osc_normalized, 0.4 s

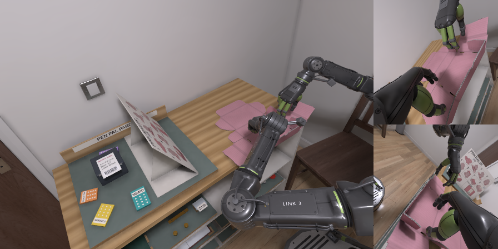R 512 -69 113, 8 3 -100, -5 100 2, 54, tips 15 12 124, 24 81 125, 6 82 125, -10 40 66, -21 39 59. L 480 126 101, 11 -4 -99, -87 47 -12, 63, tips 15 -8 124, 24 -86 125, 6 -86 125, -10 -40 66, -22 -40 59. Base. Camera 29 669 785, 68 -32 -66, -51 -85 -12

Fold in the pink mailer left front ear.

[0.013, 0.130, -0.438, -0.039, 0.038, 0.023, -0.14, 0.000, 0.000, 0.000, 0.000, 0.000, 0.000, 0.000, 0.000, 0.000, 0.000, 0.000, 0.000, 0.000, 0.000, 0.000, -0.126, 0.124, -0.247, -0.014, -0.030, 0.323, -0.30, 0.000, 0.000, 0.000, 0.000, 0.000, 0.000, 0.000, 0.000, 0.000, 0.000, 0.000, 0.000, 0.000, 0.000, 0.000, 0.000, 0.000, 0.000]
